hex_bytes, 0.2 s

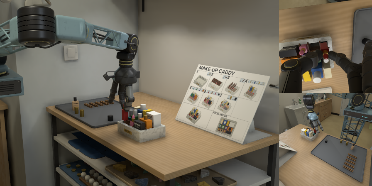R -67 419 1578, -3 100 6, -42 -7 91, 9, tips 0 -18 176, 30 102 174, 0 15 178, -30 101 175. Camera 544, 0 22 97, 100 1 0

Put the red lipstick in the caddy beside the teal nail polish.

8007F983C800800800FFF800800800800800800800800800800800800
